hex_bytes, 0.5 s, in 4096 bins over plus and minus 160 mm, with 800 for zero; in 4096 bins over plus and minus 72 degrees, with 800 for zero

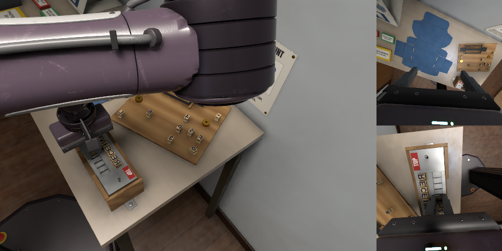R -183 544 324, 0 100 0, -79 0 -61, 15. L -225 239 747, 0 100 0, 82 0 -57, 110. Base. Camera 635, 7 79 61, 100 -8 0

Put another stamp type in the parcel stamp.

7FE7FD821800800800BA5800800800800800800000800800800
